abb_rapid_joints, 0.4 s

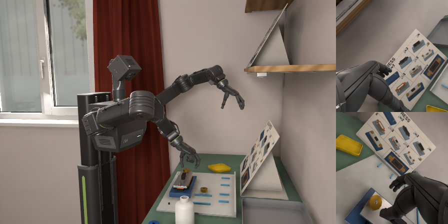R joints 111 17 -118 126 53 -67 108, 424 18 95, 2 0 -100, 97 24 2, 51, tips 13 7 105, 20 71 105, 5 71 105, -8 33 55, -18 33 50. L joints 139 52 -119 95 96 -70 40, 558 271 344, 0 0 -100, -100 0 0, 81, tips 13 10 103, 18 -89 104, 3 -90 105, -11 -90 102, -24 -88 86. Torso joints 672. Base. Camera 939 -1207 527, -45 88 -13, 89 45 -2
T_ROB_R: MoveAbsJ [111.2,17.1,-117.8,126.0,53.2,-67.1,107.5], vmax, fine, tool0;
T_ROB_R: g_MoveTo 51.0;
T_ROB_R: Set_thumb [12.8,7.2,104.8];
T_ROB_R: Set_index [20.0,70.8,105.2];
T_ROB_R: Set_middle [5.2,70.9,105.2];
T_ROB_R: Set_ring [-8.0,33.4,55.1];
T_ROB_R: Set_little [-17.9,32.9,50.1];
T_ROB_L: MoveAbsJ [139.1,51.9,-119.0,94.9,96.1,-70.1,40.1], vmax, fine, tool0;
T_ROB_L: g_MoveTo 80.6;
T_ROB_L: Set_thumb [12.7,10.4,103.3];
T_ROB_L: Set_index [17.7,-89.1,104.2];
T_ROB_L: Set_middle [3.3,-89.6,105.2];
T_ROB_L: Set_ring [-10.5,-90.1,102.1];
T_ROB_L: Set_little [-23.7,-87.9,85.7];
Set_torso [672.1];
Set_base [0.0,0.0,0.0];

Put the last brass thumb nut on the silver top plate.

T_ROB_R: MoveAbsJ [111.4,26.0,-122.6,116.2,54.8,-55.4,92.1], vmax, fine, tool0;
T_ROB_R: g_MoveTo 50.9;
T_ROB_R: Set_thumb [12.7,7.5,104.8];
T_ROB_R: Set_index [20.0,70.7,105.2];
T_ROB_R: Set_middle [5.2,71.4,105.1];
T_ROB_R: Set_ring [-8.0,33.4,55.2];
T_ROB_R: Set_little [-17.7,32.9,50.1];
T_ROB_L: MoveAbsJ [139.1,52.0,-119.1,95.0,96.1,-70.1,40.1], vmax, fine, tool0;
Set_base [-0.1,0.0,0.0];
